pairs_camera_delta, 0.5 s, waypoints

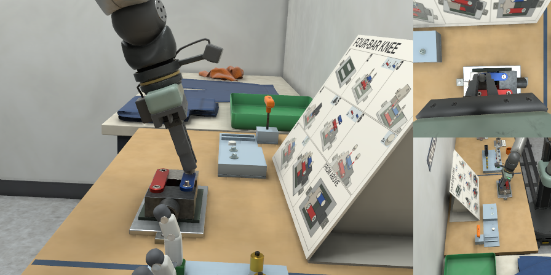R -28 35 701, 30 92 24, 2 25 -97, 17. Camera 282, 4 -97 -25

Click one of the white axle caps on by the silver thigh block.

position x=-1 y=+9 z=+2 rotation rx=+0.1 ry=+0.0 rz=+0.0 grip=-16
